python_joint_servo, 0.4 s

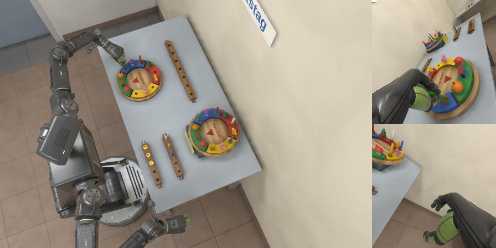R joints 59 111 -64 132 69 -48 44, 350 -430 235, 5 -1 -100, 99 -15 5, 60, tips 15 9 125, 24 84 126, 6 84 125, -10 40 66, -21 39 60. L joints 43 86 -73 54 162 -72 -110, 365 578 103, 18 -20 -96, -59 76 -27, 2, tips 16 -37 124, 23 -51 125, 6 -56 125, -11 -43 56, -22 -41 51. Torso joints 454. Base. Camera 347 -509 1712, 14 33 -93, 93 -37 1
right.servo_j([1.028, 1.941, -1.112, 2.304, 1.207, -0.845, 0.765])
right.gripper.move(0.060)
right.move_thumb(0.015, 0.009, 0.125)
right.move_index(0.024, 0.084, 0.126)
right.move_middle(0.006, 0.084, 0.125)
right.move_ring(-0.010, 0.040, 0.066)
right.move_little(-0.021, 0.039, 0.060)
left.servo_j([0.754, 1.496, -1.271, 0.945, 2.830, -1.261, -1.926])
left.gripper.move(0.002)
left.move_thumb(0.016, -0.037, 0.124)
left.move_index(0.023, -0.051, 0.125)
left.move_middle(0.006, -0.056, 0.125)
left.move_ring(-0.011, -0.043, 0.056)
left.move_little(-0.022, -0.041, 0.051)
torso.move(0.454)
base.move(0.000, 0.000, 0.000)

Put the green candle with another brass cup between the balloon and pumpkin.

right.move_index(0.024, 0.085, 0.126)
right.move_middle(0.006, 0.085, 0.125)
right.move_ring(-0.010, 0.040, 0.065)
left.servo_j([0.749, 1.493, -1.272, 0.943, 2.835, -1.259, -1.932])
left.gripper.move(0.000)
left.move_thumb(0.013, -0.046, 0.121)
left.move_index(0.023, -0.050, 0.125)
left.move_middle(0.006, -0.047, 0.120)
left.move_ring(-0.010, -0.043, 0.056)
left.move_little(-0.021, -0.041, 0.052)
